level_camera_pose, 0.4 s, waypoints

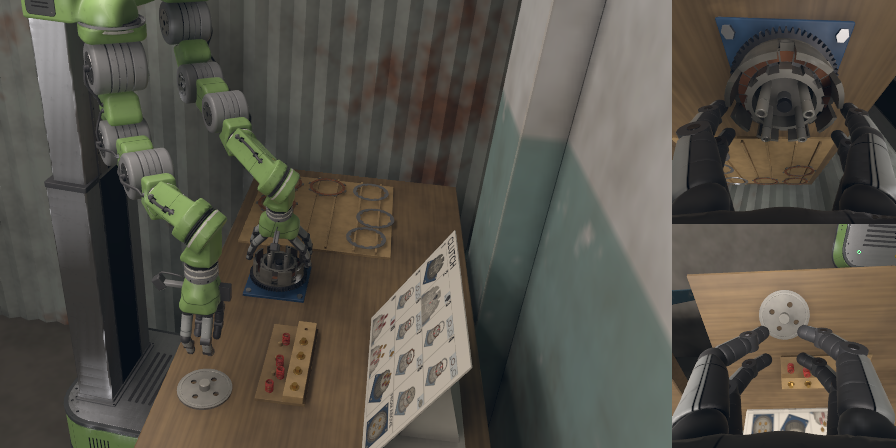R -184 853 972, 0 100 0, 10 0 99, 31, tips 18 -24 147, 18 23 146, -18 23 146, -18 -23 146. L -67 906 1363, 2 94 33, -100 -1 9, 126, tips 18 72 148, 18 -71 147, -18 -69 147, -18 68 147. Base. Camera 975, 4 51 86, 100 -8 0
R454713493500600500510500599031t500500500i500500500m500500500r500500500 L483726591502594533400499509126t500500500i500500500m500500500r500500500 B500500500

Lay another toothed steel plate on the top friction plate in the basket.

L496719603501597526400499507121t500497499i500503499m500502499r500498500
